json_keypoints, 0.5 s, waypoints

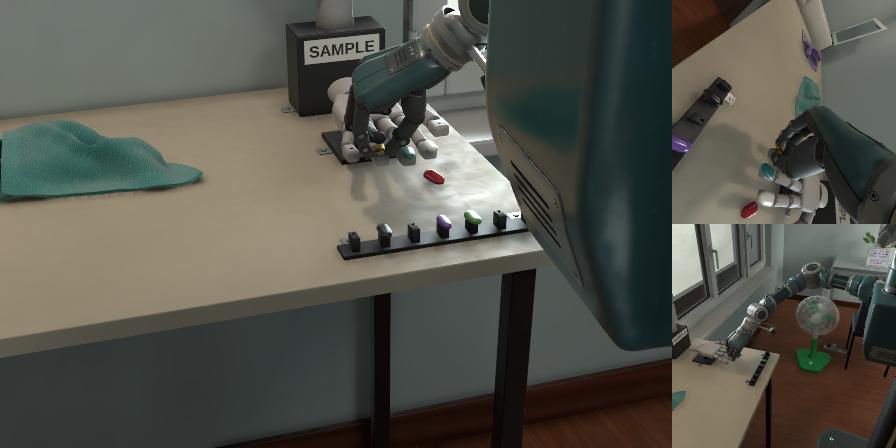R 618 71 76, 39 4 -92, 2 100 5, 3, tips 19 34 123, 21 59 126, 5 45 117, -9 33 67, -20 34 60. Base. Camera -444 300 534, 88 -15 -46, -17 -98 -2
{"arm": {"points": [571.4, 66.1, 185.8, 618.2, 59.4, 74.9, 618.6, 82.2, 76.1], "thumb": [19.1, 33.9, 123.4], "index": [20.8, 58.6, 126.1], "middle": [4.8, 44.9, 117.5], "ring": [-9.4, 33.1, 67.5], "little": [-19.8, 34.5, 60.1]}, "base": [0.0, 0.0, 0.000]}

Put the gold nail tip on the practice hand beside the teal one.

{"arm": {"points": [570.6, 67.2, 177.0, 617.1, 54.5, 65.8, 617.7, 89.2, 67.5], "thumb": [17.4, 21.6, 125.4], "index": [21.2, 49.3, 124.0], "middle": [4.2, 49.9, 120.5], "ring": [-9.7, 33.5, 67.1], "little": [-19.4, 34.8, 60.3]}, "base": [0.0, 0.1, 0.002]}
